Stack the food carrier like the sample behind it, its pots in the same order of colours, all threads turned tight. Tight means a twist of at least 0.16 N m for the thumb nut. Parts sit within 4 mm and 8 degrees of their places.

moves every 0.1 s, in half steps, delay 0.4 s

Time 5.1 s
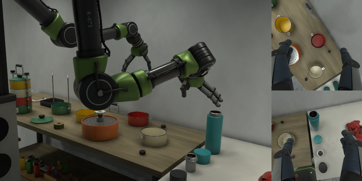C512 R561560508546574550573500432126t500425646i512574647m488574647e471537437 L503551627492594534597500523126t500575645i512426647m488426647e426505546

hold
hold
hold
hold
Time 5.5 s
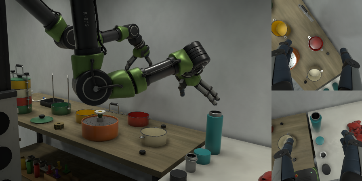C512 R561560512547574548572500430126t500425646i512574647m488574647e468537442 L505552633493594533598500521126t500575645i512426647m488426647e427506552

hold
hold
hold
hold
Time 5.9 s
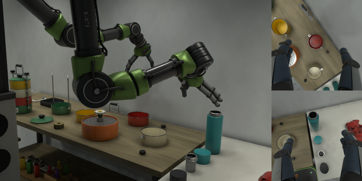C512 R562560509547574548572500430126t500425646i512574647m488574647e469537441 L506551630493594534598500521126t500575645i512426647m488426647e428505551

hold
hold
R497500503 L497502503
R496506501e503508501 L496508501e501504502
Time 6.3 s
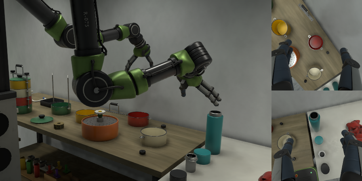C512 R561560510547574548572500430126t500425646i512574647m488574647e468537441 L506551631493594533598500521126t500575645i512426647m488426647e427506551

R496516499e503520501 L495518498e501518502
R497532497e503534501 L496530495e501532502
R497546497e503546501 L497544497e503542501
R499558498e503552501 L497556499e503548503
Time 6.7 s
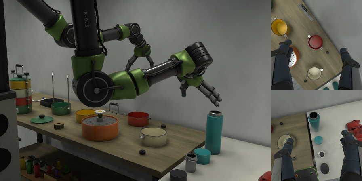C512 R561560510547574548572500430126t500425646i512574647m488574647e469537441 L506552631493594533598500521126t500575645i512426647m488426647e428505551

R498564501e500554500 L498564501e503550503
R498560501e503554501 L498560501e503550501
R497554499e503554501 L497556499e503550501
R497552499e503554501 L497552497e503550501
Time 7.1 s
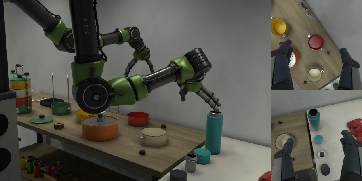C512 R561566510547574548572500430126t500425646i512574647m488574647e468542441 L506557630493594533598500521126t500575645i512426647m488426647e427510551

R497552497e503554501 L497552497e501550502
R497550499e503554501 L497550499e503550503
R497552499e503554501 L497552499e503550503
R498552501e503554501 L497552499e503550503
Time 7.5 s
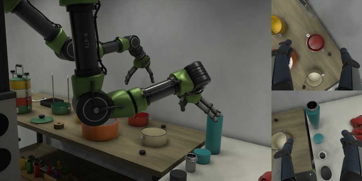C512 R561576510547574548572500430126t500425646i512574647m488574647e468551441 L506568631493594533598500521126t500575645i512426647m488426647e427519551

R498552501e503554501 L497554499e501550502
R497552499e503554501 L497552499e501550502
R497550499e503554501 L497550499e501550504
R497550499e503554501 L497550499e501550504
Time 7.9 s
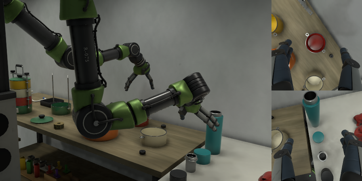C512 R561585510547574548572500430126t500425646i512574647m488574647e468560441 L506576630493594533598500521126t500575645i512426647m488426647e427528551

R497550499e503554501 L497550499e501550504
R497550499e503554501 L497550499e501550504
R497550499e503554501 L497550499e501550504
R497544499e505554502 L497544499e503550503
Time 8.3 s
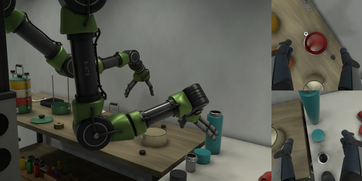C512 R561594510547574548572500430126t500425646i512574647m488574647e468569441 L506586630493594533598500521126t500575645i512426647m488426647e427537551

R497534499e505548502 L497534499e503544503
hold
hold
hold
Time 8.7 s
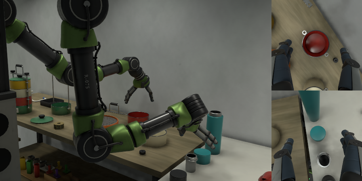C512 R561602510547574548572500430126t500425646i512574647m488574647e468578441 L506594630493594533598500521126t500575645i512426647m488426647e427546551

R497500499
hold
hold
Lt500501500i500499500m500499500
